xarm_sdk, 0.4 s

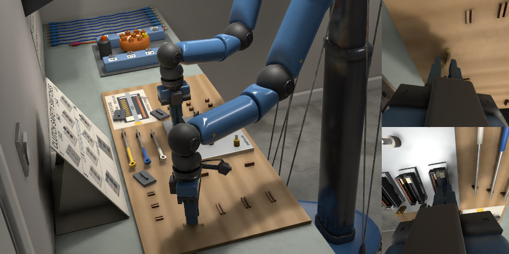R 484 22 75, 0 0 -100, 100 2 0, 7. L 553 458 45, 0 1 -100, -35 -94 -1, 20. Base. Camera 754 1454 890, -19 -84 -50, -96 26 -8
right.set_servo_cartesian([483.8, 22.5, 75.0, -180.0, -0.2, 91.3])
right.set_gripper_position(61)
left.set_servo_cartesian([553.4, 457.9, 45.1, -179.5, 0.4, -20.5])
left.set_gripper_position(184)
base.move(0.0, 0.0, 0.0)

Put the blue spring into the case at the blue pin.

right.set_servo_cartesian([484.0, 22.6, 73.2, -180.0, -0.2, 91.3])
right.set_gripper_position(55)
left.set_servo_cartesian([553.4, 457.8, 45.1, -179.5, 0.4, -20.5])
base.move(0.1, 0.1, 0.0)
